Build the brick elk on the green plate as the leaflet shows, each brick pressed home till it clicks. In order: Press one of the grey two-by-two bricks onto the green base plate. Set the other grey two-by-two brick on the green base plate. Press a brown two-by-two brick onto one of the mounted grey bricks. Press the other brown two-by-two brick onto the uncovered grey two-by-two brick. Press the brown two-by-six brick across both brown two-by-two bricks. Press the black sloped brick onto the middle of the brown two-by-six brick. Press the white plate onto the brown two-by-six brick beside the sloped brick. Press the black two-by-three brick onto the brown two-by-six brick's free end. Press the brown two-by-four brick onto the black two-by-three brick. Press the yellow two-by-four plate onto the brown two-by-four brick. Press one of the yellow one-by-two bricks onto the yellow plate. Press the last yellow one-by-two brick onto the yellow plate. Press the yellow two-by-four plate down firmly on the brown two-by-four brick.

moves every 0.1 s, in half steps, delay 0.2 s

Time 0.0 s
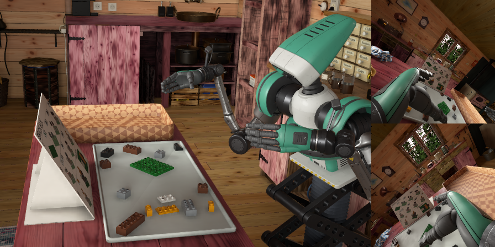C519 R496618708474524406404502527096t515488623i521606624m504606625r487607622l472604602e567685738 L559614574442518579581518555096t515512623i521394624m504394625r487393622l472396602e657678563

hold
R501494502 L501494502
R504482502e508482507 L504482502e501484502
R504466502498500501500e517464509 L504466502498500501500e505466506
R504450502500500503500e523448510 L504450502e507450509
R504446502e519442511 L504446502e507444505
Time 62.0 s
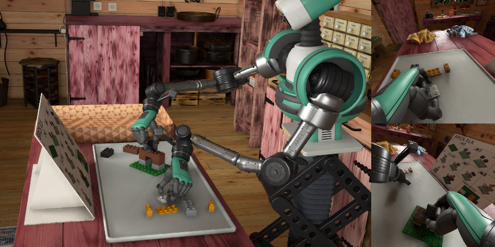C519 R474660646527593476437499423008t519530623i518560624m506545562r490543556l478542551e543616726 L488679586453586479459500591026t516482606i516424608m506457574r490460566l479461560e575648581

R504518499
R503522500
hold
hold
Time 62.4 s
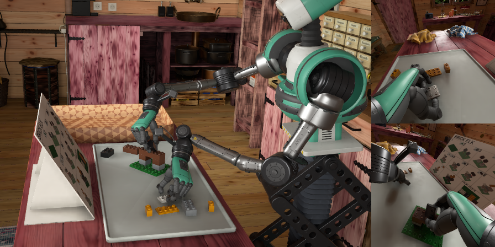C519 R474660646527593476437498422008t518530624i517559624m506545562r490543556l478542551e543616725 L488679586453586479459500591026t516482606i516424608m506457574r490460566l479461560e575648582

R504516502t500527489i503476488m500500501r500500501
R504508502t499518494i501485494m500499504r500498502l501499503
R504502502503500500500t497506499i499498499m500499506r500498506l501498507
R504496505t497497501i498506501m500499509r500498509l500499505
R502496506503500500500i499507501m500500504l500499503
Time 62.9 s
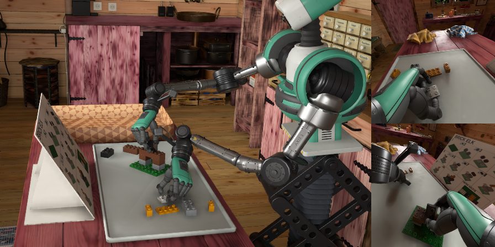C519 R475660646527593477437499422007t517530623i516560624m506544566r490541558l479540554e544616726 L488679586453586479459500591026t516482606i516424608m506457574r490460566l479461560e575648581

R502496506t499494501i499507501m500500502l500500502
R502496503500498500500t499494501i499505501m500500502r500500502
R501496504t500497500l500500502
R501498507t500496500i500503500m500500502
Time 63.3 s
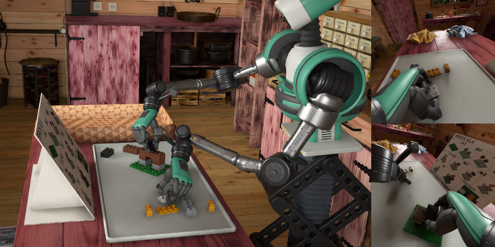C519 R475659647527594478437500422015t515526625i515568625m507544571r490540566l478540558e544615727 L488679586453586479459500591026t516482606i516424608m506457574r490460566l479461560e575648581

R501498507m500500502
hold
hold
hold
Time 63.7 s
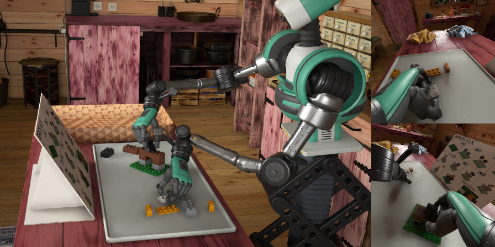C519 R475659649528594478438500422020t515522625i515571626m507544574r490540566l478539559e544615727 L488679586453586479459500591026t516482606i516424608m506457574r490460566l479461560e575648581

R498496497511500491500t501501500i500499500e479482486
R493490495524498481500t501502500
R490486490528498478500t500502500
R491490489528498478500t500503500i500497500 L500502500
